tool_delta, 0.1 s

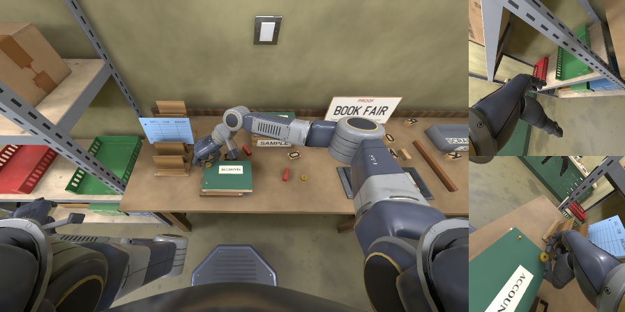R -101 570 346, 0 100 0, -99 0 -16, 4, tips 12 34 107, 21 62 109, 6 44 70, -9 40 63, -21 39 57. L -542 543 123, -34 94 -6, 51 13 -85, 96, tips 15 12 123, 21 -106 124, 4 -106 125, -13 -107 122, -28 -104 102. Base. Head 0 56. Camera 628, 0 83 56, 100 0 0

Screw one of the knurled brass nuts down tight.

R502501501500500500496t508506496i498493496m500500499r500500500l500500500 L500500500 B500500500
